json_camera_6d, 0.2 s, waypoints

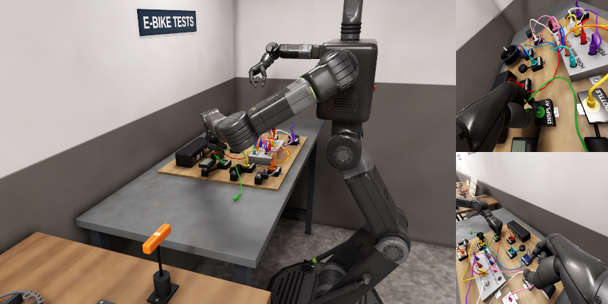R 155 -338 1763, 10 96 -24, -99 7 -14, 10, tips 15 29 124, 15 65 125, 6 43 74, -10 40 66, -21 39 59. L -31 21 1485, 8 93 35, -1 35 -94, 0, tips 15 -49 121, 22 -59 124, 5 -41 66, -10 -38 60, -21 -38 55. Base. Camera 1421, -2 -94 -35
{"right": {"position": [0.155, -0.338, 1.763], "rotation": [0.115, -0.255, -0.960, -0.988, 0.071, -0.138], "gripper": 0.010, "thumb": [0.015, 0.029, 0.124], "index": [0.015, 0.065, 0.125], "middle": [0.006, 0.043, 0.074], "ring": [-0.010, 0.040, 0.066], "little": [-0.021, 0.039, 0.059]}, "left": {"position": [-0.031, 0.021, 1.485], "rotation": [0.997, -0.071, -0.035, -0.008, 0.352, -0.936], "gripper": 0.000, "thumb": [0.015, -0.049, 0.121], "index": [0.022, -0.059, 0.124], "middle": [0.005, -0.041, 0.066], "ring": [-0.010, -0.038, 0.060], "little": [-0.021, -0.038, 0.055]}, "base": [0.000, 0.000, 0.000]}

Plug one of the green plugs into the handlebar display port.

{"right": {"position": [0.154, -0.338, 1.763], "rotation": [0.118, -0.252, -0.960, -0.988, 0.068, -0.139], "gripper": 0.010, "thumb": [0.016, 0.029, 0.124], "index": [0.015, 0.065, 0.125], "middle": [0.006, 0.043, 0.074], "ring": [-0.010, 0.040, 0.066], "little": [-0.021, 0.040, 0.059]}, "left": {"position": [-0.030, 0.021, 1.485], "rotation": [0.992, -0.118, -0.053, -0.008, 0.356, -0.935], "gripper": 0.000, "thumb": [0.016, -0.051, 0.120], "index": [0.021, -0.057, 0.124], "middle": [0.005, -0.040, 0.064], "ring": [-0.010, -0.037, 0.059], "little": [-0.021, -0.038, 0.056]}, "base": [0.000, 0.000, 0.000]}
